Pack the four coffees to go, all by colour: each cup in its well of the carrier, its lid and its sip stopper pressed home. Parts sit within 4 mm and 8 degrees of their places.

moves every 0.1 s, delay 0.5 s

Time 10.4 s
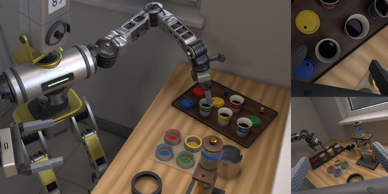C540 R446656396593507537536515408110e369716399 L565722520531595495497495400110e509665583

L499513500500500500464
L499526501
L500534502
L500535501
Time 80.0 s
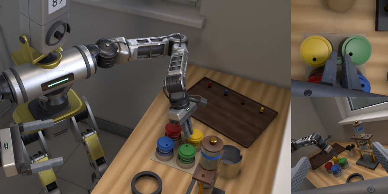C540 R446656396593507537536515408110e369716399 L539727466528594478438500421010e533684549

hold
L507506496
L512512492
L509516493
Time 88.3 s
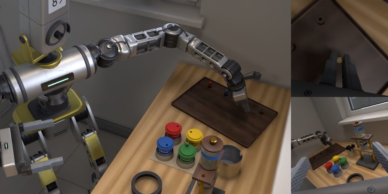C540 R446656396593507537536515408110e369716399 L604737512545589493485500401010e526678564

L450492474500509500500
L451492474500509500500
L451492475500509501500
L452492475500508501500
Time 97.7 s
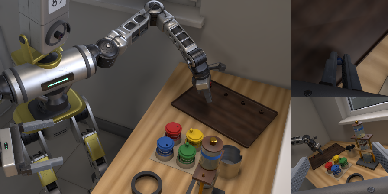C540 R446656396593507537536515408110e369716399 L566732520533594494480500402010e509663582

L465496458500511500500
L464496459500511500500
L465496459500511500500
L465497458500511500500
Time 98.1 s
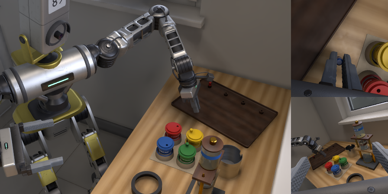C540 R446656396593507537536515408110e369716399 L550730502531594488464500407010e515667577

L466497460500511500500e519522451
L471497466500509500500
L478498475499507500500
L488500487
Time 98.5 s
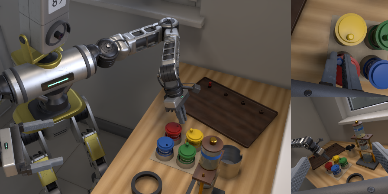C540 R446656396593507537536515408110e369716399 L535729484528594483449500414010e525676565

L496500496
hold
hold
L507506495
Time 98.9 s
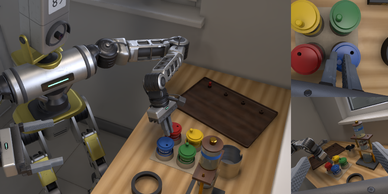C540 R446656396593507537536515408110e369716398 L521727467526594479437501423010e534685545

L512512490
L509517492
L503516497
L500510500500501500500
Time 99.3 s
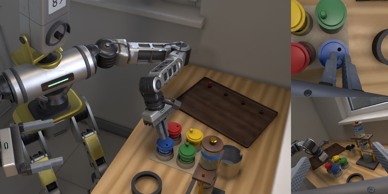C540 R446656396593507537536515408110e369716398 L518727464525594478434500425010e534687541

hold
hold
L500507502502500501500
L499513503503500502500
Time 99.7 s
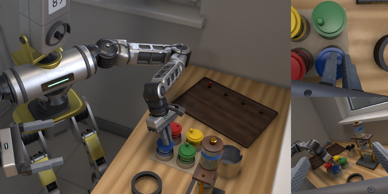C540 R446656396593507537536515408110e369716398 L521732461525594478434500425010e534689540

L499517504
L499520505504500503500
L498520506
L498519506
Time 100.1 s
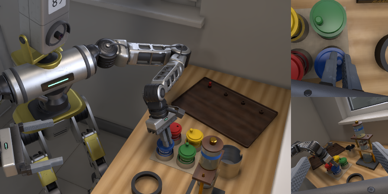C540 R446656396593507537536515408110e369716398 L521734461525594478434500425010e534689540

L499514504503500502500
L499509503502500501500
L500504502501500500500
L500500501
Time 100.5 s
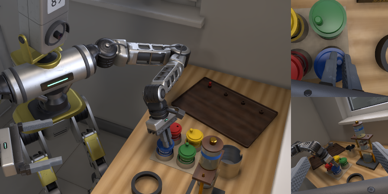C540 R445656396593507537536514408110e369716399 L521734461524594478434500425010e534690540

L500498500
L500497500500500500500
hold
L501498500
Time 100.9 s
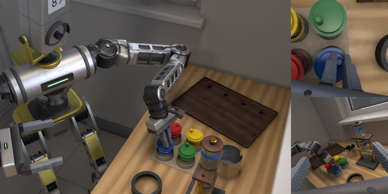C540 R445656396593507537536515408110e369716399 L521734461525594478434500425010e534690540

hold
hold
L500502500
L500504500500500500516
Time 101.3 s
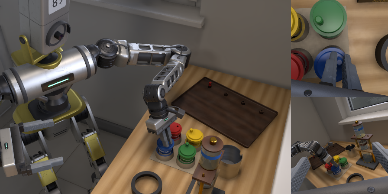C540 R446656396593507537536515408110e369716398 L521733461525594478434500425010e534690540

hold
hold
hold
L500499500
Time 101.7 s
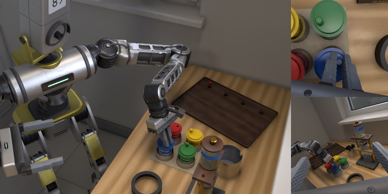C540 R446656396593507537536515408110e369716398 L521733461525594478434500425010e534689540

L500490500
L500480502500499500500
L505473510500497500500
L511472520500494500500
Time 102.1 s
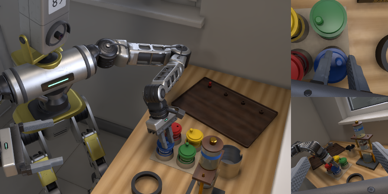C540 R446656396593507537536515408110e369716398 L521734461525594478434500425026e534690540

L518478534500490500500
L524487545500487500500
L527495550500486500500
L527499551500486501500
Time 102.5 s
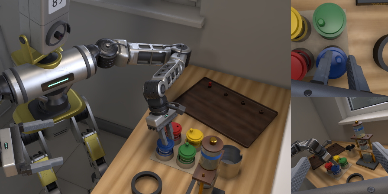C540 R446656396593507537536515408110e369716398 L521728462525594478434500425026e534689540

L527503551501485501500
L527505551501485500500
L527507550500485500500e465478536
L527508551500485500500e466483530
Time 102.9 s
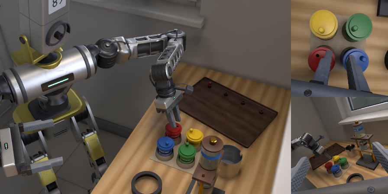C540 R446656396593507537536515408110e369716398 L530720478528594482447500415026e531681554

L527509550500485500500
L527510550501486500500
L527511550501486500500
L526511551500485500500
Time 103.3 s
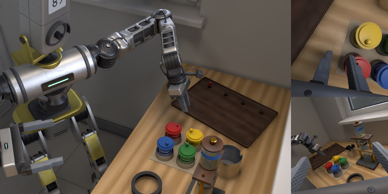C540 R446656396593507537536515408110e369716398 L542722500531595489467500406026e517669575

L526512550500485500500
L526512550500486500500e489499506
L526513549500486500500e494503504
L526513549500486500500
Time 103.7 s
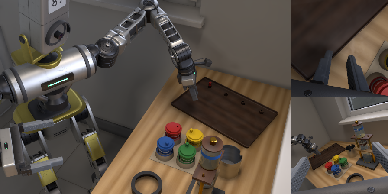C540 R446656396593507537536515408110e369716399 L553726521532595496488500401026e504662586

L526513549501486500500
L524513548501486500500
L520512540501488500500
L515509530500491500500
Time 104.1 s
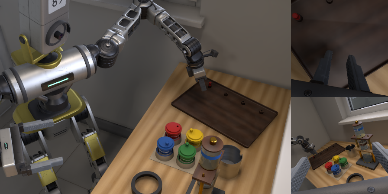C540 R446656396593507537536515408110e369716399 L564731543531595502510499400026e497659589

L509505516
L503501505500499499500
hold
hold
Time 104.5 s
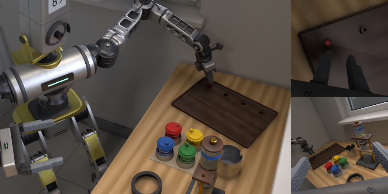C540 R446656396593507537536515408110e369716399 L575737564530595509530500405026e497660589

L499512499e503504499
L499522499e504507499
L499523499
L500518500
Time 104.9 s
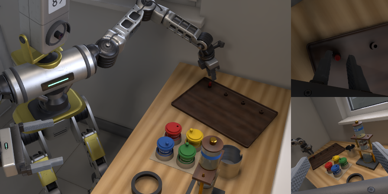C540 R446656396593507537536515408110e369716399 L578738570530595511536499407026e499661589

L500510500
L500504500
hold
L500500500500500500474
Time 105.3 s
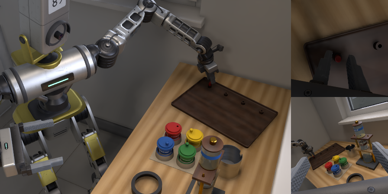C540 R446656396593507537536515408110e369716399 L578744570530595511535499407026e500662588

hold
hold
hold
hold
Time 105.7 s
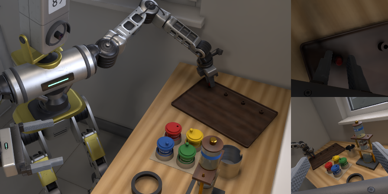C540 R446656396593507537536515408110e369716399 L578748570530595511536499407026e502663587

hold
L500490500
L499481499
L493482490500503500500
L487489478500506500500
L480491466500509500500e493496503
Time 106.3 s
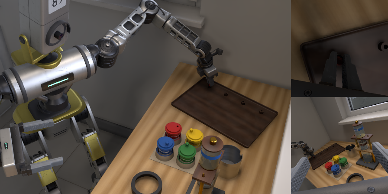C540 R446656396593507537536515408110e369716399 L578748570530595511536499407010e502663587

L475491457500511501500e494497503
L473490453500512500500e497497501
L472491453500513500500e500498499
L472492453500513501500e503501499
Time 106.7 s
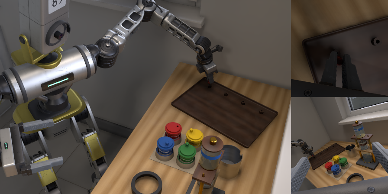C540 R446656396593507537536515408110e369716399 L576742567530595510533499406010e499662588

L472492453500513501500
L472492453500513500500
L472492453500513500500
L472492453499513500500
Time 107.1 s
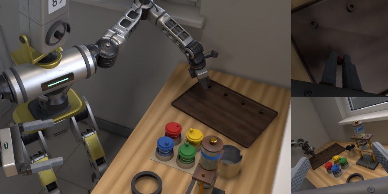C540 R446656396593507537536515408110e369716399 L565738548532595505517500401010e497660589

L472492453499513501500
L472492453500512501500
L472492452500512500500
L472492453500513500500
